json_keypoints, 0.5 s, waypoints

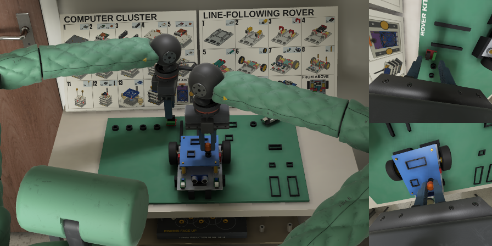R 632 -110 113, 0 0 -100, 19 -98 0, 16. L 823 42 67, 0 0 -100, -99 -12 0, 42. Camera -556 -355 1190, 75 19 -64, 21 -98 -4
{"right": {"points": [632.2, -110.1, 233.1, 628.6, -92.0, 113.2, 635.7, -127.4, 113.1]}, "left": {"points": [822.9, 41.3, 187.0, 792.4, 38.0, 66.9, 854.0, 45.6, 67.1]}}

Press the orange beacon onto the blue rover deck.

{"right": {"points": [632.1, -110.9, 220.6, 629.9, -100.6, 100.7, 633.9, -120.3, 100.6]}, "left": {"points": [823.2, 41.0, 186.9, 792.6, 37.7, 66.8, 854.1, 45.2, 66.9]}}
